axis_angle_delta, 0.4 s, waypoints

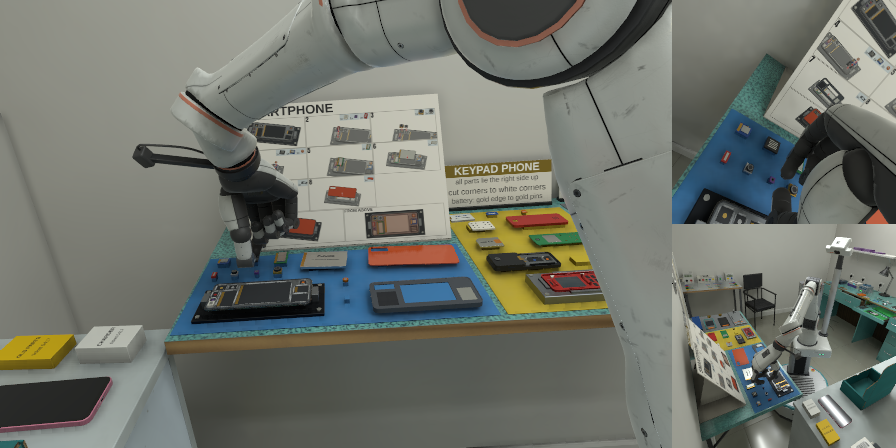R 654 -280 41, -5 7 -100, 39 -92 -9, 3, tips 24 49 155, 25 85 157, 9 62 105, -14 57 94, -30 55 85. Camera 199 216 378, 47 -79 -39, -87 -48 -6

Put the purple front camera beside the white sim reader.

position: 0.2 -1.8 -0.5; rotation: -0.50 -0.64 -0.58 0.1; gripper: 0.3; thumb: -0.1 0.0 0.0; index: 0.0 0.0 0.0; middle: 0.0 0.0 0.0; ring: 0.0 0.0 0.0; little: 0.0 0.0 0.0
